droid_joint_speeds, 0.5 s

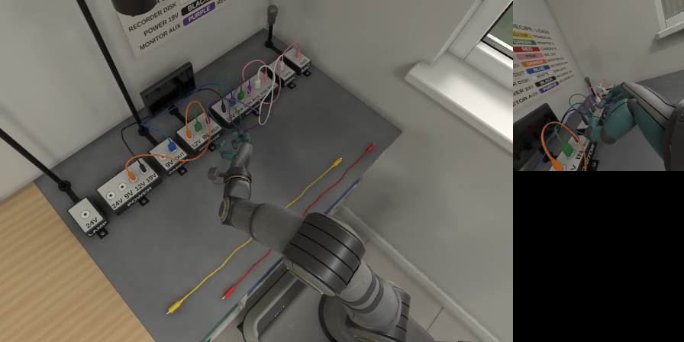R joints -27 30 -20 123 64 -58 52, 563 -76 944, 95 -12 -29, -9 -99 13, 12, tips 15 22 90, 14 57 91, 6 37 62. Torso joints 492. Base. Camera 213 205 1655, 29 -34 -90, -70 -72 5

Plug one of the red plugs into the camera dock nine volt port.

[0.25, -0.34, -0.30, 0.38, -1.05, 0.27, -0.15, 0.85, 0.000, 0.000, 0.000, 0.000, 0.000, 0.000, 0.000, 0.000, 0.000, 0.000, 0.000, 0.000, 0.000]
